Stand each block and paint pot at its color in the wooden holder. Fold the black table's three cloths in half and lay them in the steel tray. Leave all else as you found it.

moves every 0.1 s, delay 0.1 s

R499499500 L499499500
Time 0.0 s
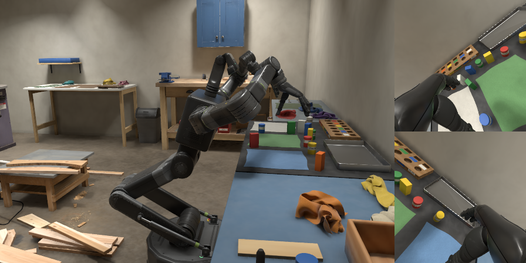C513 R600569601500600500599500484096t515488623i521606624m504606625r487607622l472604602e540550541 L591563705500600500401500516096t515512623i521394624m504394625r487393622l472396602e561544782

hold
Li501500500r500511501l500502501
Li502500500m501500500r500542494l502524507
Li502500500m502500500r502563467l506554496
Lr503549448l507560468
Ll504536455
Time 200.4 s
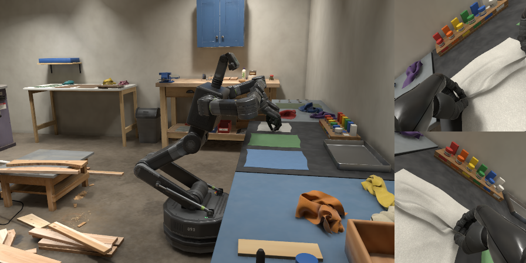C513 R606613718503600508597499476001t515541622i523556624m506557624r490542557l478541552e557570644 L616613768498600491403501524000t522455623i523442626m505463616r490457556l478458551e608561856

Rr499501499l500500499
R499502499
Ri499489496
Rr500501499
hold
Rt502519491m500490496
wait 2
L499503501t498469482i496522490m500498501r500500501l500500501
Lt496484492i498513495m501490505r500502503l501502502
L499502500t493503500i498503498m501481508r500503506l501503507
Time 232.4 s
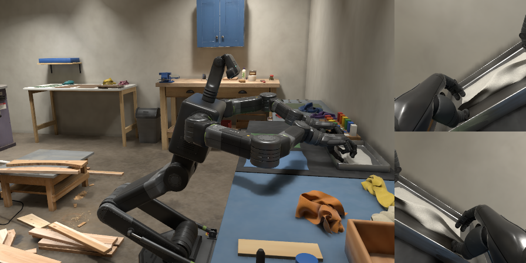C513 R648608570555584498582446484028t515525625i523568626m506568625r490540566l478539560e554582510 L658607620552584485417554516028t515475625i523433626m506432626r490460566l479461560e594572709

R486479503500500503500 L487479502501500503500t500504500i500498500m500499500
R487476503501500505500t500498500i500502500m500502500 L487477503501500505500t500501500i500498500m500498500
R487476503501500506500t500502500 L487476503501500506500t500499500i500498500m500498500e497482500
R488476502501500506500t500501500i500502500m500502500 L487476503501500506500t500499500i500498500m500497500e496481501
R488478503501500506500t500501500 L488478502502500506500
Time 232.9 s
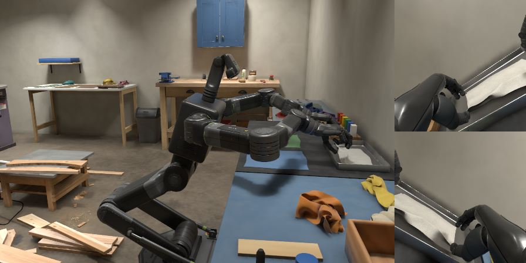C513 R641597571549587499586452483034t515522625i523571626m506571625r490540566l478539560e553575509 L651597622546588486414548517033t515478625i523430626m506429626r490460566l479461560e592565711

R490481502501500505500 L490481502502500505500i500498500
R492486502501500504500 L493486502501500504500
R495491501 L495490501
R497495501 L497495501500500501500
hold
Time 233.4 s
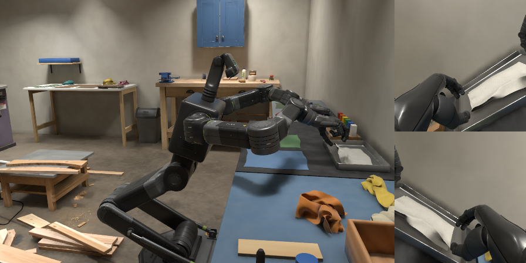C513 R638591572544590500588457483035t515522625i523571626m506572625r490540566l478539560e552571509 L648591622540590487411542517035t515478625i523428626m506428626r490460566l479461560e591561711

hold
hold
B500501500
B499507500
B496518499
B493531499
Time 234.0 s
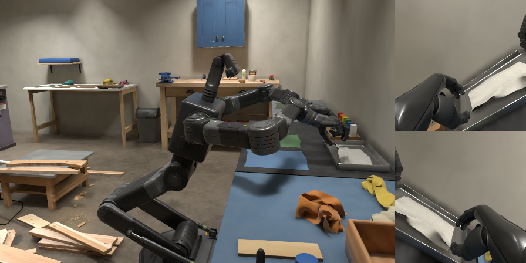C513 R638592573544590500588457482035t515522625i523571626m506572625r490540566l478539560e552570510 L648591623540591487411542518035t515478625i523428626m506428626r490460566l479461560e592561712

B491544498
B489554498
R500499502500500501500 B487561497
B486563498
B486564498
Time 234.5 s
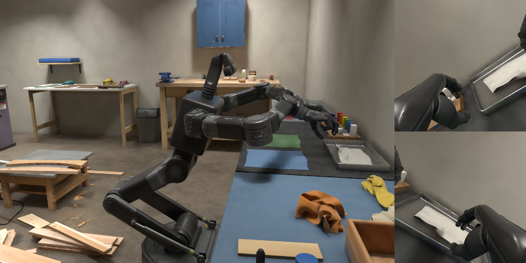C513 R637591602543590500589457482035t515522625i523571626m506572625r490540566l478539560e551570540 L647591652540591487411542518035t515478625i523428626m506428626r490460566l479461560e592561742

B487562498
B489556498
B490549498
B492538498
B495525499
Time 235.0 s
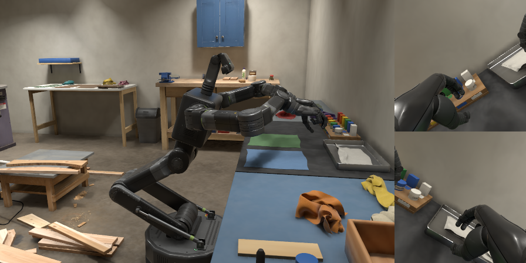C513 R637591627543590499589458481035t515522625i523571626m506572625r490540566l478539560e550570564 L647591678540591486411542519035t515478625i523428626m506428626r490460566l479461560e592561765

B498511500
hold
hold
hold
hold
